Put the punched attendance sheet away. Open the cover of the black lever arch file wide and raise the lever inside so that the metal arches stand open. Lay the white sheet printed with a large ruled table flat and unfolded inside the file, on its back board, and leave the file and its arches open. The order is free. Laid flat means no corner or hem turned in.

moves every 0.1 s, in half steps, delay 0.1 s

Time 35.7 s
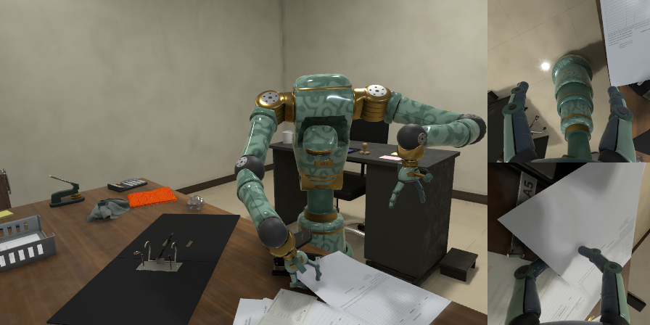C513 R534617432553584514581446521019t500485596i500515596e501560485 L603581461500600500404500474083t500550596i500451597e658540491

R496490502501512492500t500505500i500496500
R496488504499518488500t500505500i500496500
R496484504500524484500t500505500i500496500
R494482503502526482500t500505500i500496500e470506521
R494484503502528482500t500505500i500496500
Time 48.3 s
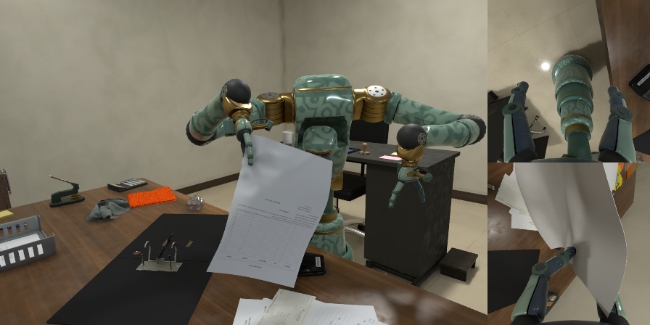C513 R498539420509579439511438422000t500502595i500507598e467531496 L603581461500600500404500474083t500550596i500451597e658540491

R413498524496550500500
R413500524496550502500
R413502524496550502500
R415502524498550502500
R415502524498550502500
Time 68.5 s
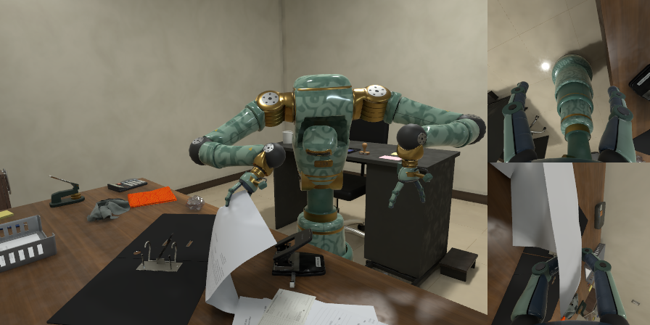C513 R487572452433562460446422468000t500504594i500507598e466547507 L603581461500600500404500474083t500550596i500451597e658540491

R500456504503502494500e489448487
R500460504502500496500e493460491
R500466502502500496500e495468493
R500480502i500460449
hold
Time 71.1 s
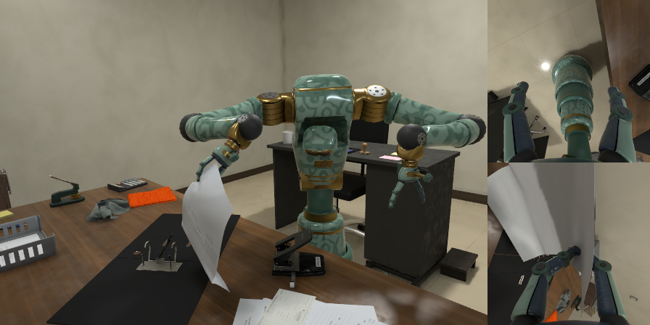C513 R471553443432565466442424471000t500504594i500508598e460529507 L603581461500600500404500474083t500550596i500451597e658540491

R428490499500506504500
R427494505500506504500
R427496511497506506500
R428498515497506506500e489488527
R428500515498508504500
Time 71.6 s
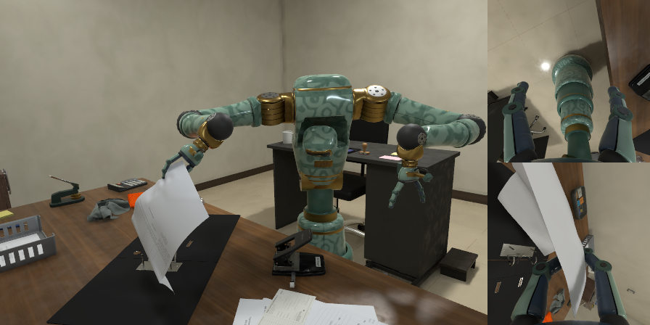C513 R451551443427561470444421476000t500504594i500508598e457527514 L603581461500600500404500474083t500550596i500451597e658540491

R428500515498508504500
R430500515499506506500
R430500515500506504500
R428500517498506504500
R430500517497506506500
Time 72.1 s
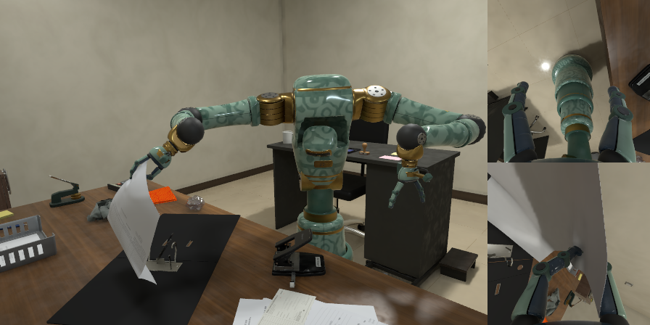C513 R430551447423558474445418481000t500504594i500508598e455525521 L603581461500600500404500474083t500550596i500451597e658540491

R430500515497506506500
R430500515498506504500
R430500515498506504500
R430500515500506504500
R430500515499506506500
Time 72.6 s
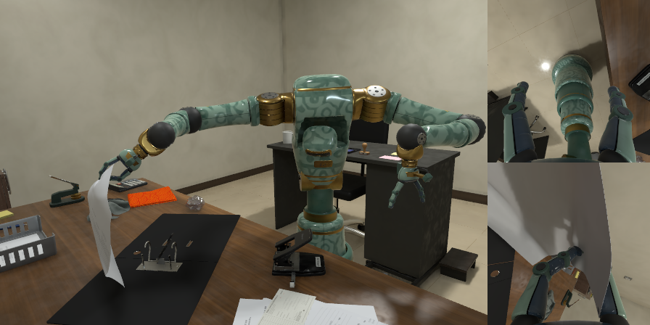C513 R410551450419554477448416485000t500504594i500508598e455525523 L603581461500600500404500474083t500550596i500451597e658540491

R434504516497506506500
R440512516498506504500
R450520515498504504500
R467530513499502506500
R479536510499502506500
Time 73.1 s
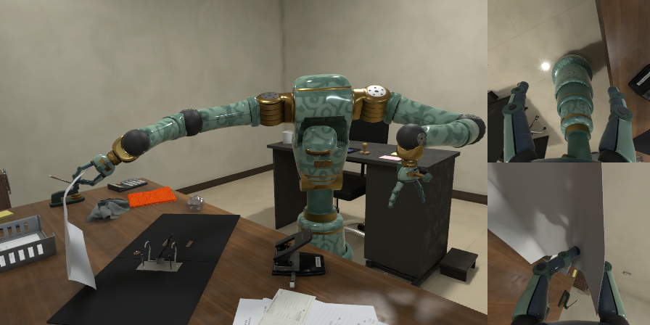C513 R393555454416550481451414489000t500504594i500508598e456527520 L602581461500600500404500474083t500550596i500451597e658540491

R491540509
R499538508498500502500
R503536508498500504500e501506492
R503536506
R503534506500500502500
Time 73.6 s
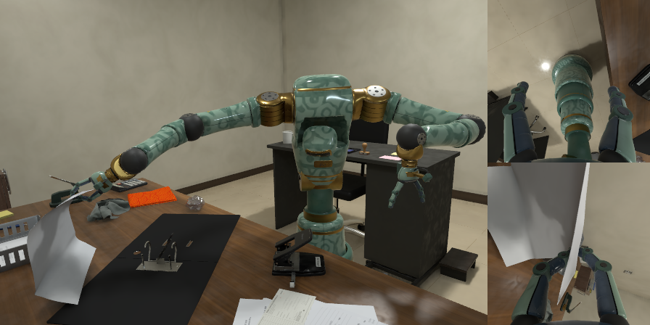C513 R390566456414547481454412490000t500504594i500508598e456530519 L603581461500600500404500474083t500550596i500451597e658540491

R503530506500500502500
R504518504
R502504502
hold
hold
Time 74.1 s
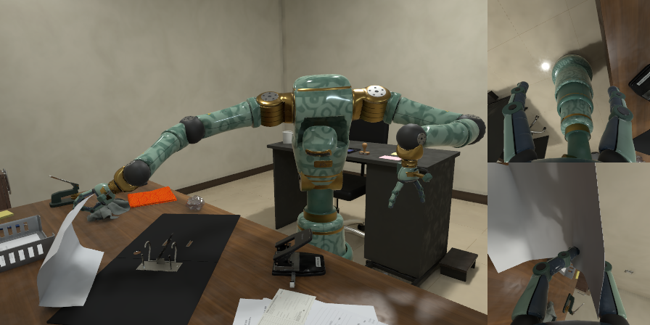C513 R390572457413546481455411490000t500504594i500508598e457532518 L603581461500600500404500474083t500550596i500451597e658540491

hold
hold
R504496504
hold
hold
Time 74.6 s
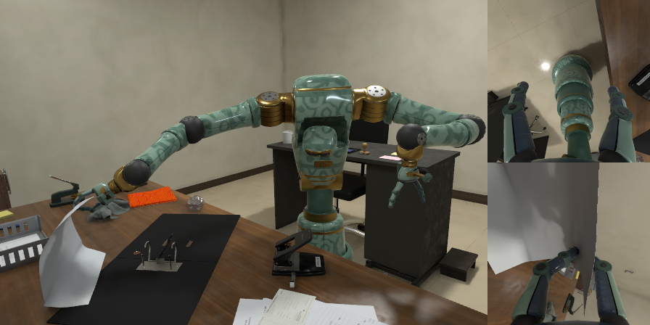C513 R390572457413546481455411490000t500504594i500508598e457532518 L603581461500600500404500474083t500550596i500451597e658540491

hold
hold
hold
hold
hold
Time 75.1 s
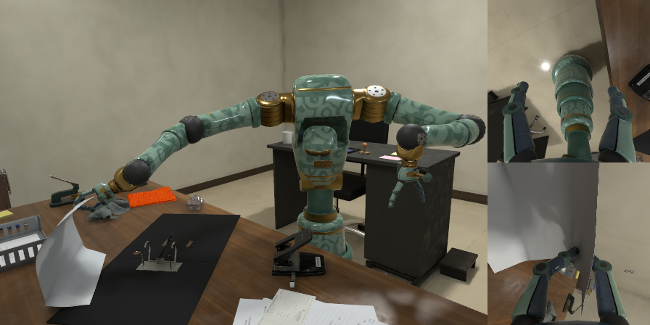C513 R390572457413546481455411490000t500504594i500508598e457532518 L603581461500600500404500474083t500550596i500451597e658540491

hold
hold
hold
hold
hold
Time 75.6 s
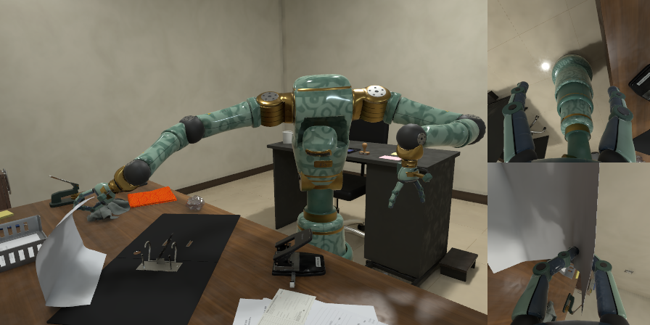C513 R390572457413546481455411490000t500504594i500508598e457532518 L603581461500600500404500474083t500550596i500451597e658540491

hold
hold
hold
hold
hold
hold
